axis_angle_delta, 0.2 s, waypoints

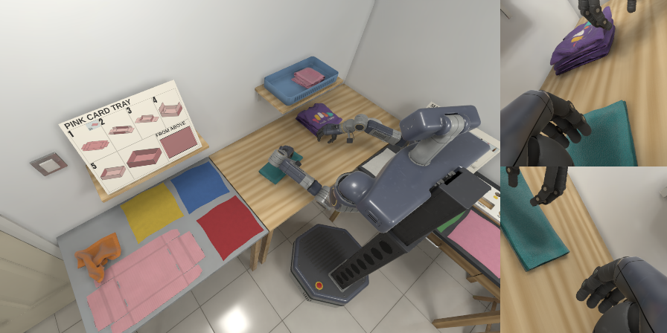R 492 -167 127, 16 -3 -99, 75 65 10, 42, tips 14 18 124, 21 75 125, 4 75 125, -13 76 122, -28 78 109. L 517 71 83, 5 -22 -97, -51 83 -22, 38, tips 15 -20 124, 21 -73 125, 4 -73 125, -13 -74 122, -28 -76 109. Base. Camera -76 751 1225, 48 -33 -81, -55 -84 2

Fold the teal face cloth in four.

right position: -0.3 -2.7 -0.5; rotation: 0.97 0.14 -0.22 6.4; gripper: 4.5; thumb: 0.1 -0.1 0.0; index: 0.0 0.1 0.0; middle: 0.0 0.1 0.0; ring: 0.0 0.0 0.0; little: 0.0 0.1 0.0
left position: 1.7 -3.2 -1.0; rotation: 0.76 0.18 -0.63 7.1; gripper: 3.9; thumb: 0.0 0.1 0.0; index: 0.0 -0.1 0.0; middle: 0.0 -0.1 0.0; ring: 0.0 -0.1 0.0; little: 0.0 0.0 0.0
base: 0.0 0.0 0.1
